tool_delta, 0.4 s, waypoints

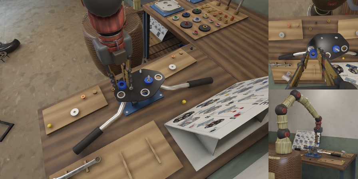R -73 389 308, -1 100 0, 88 1 48, 31. Camera 1422, -6 82 57, 100 7 0

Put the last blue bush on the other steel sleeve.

R501537505499500500469
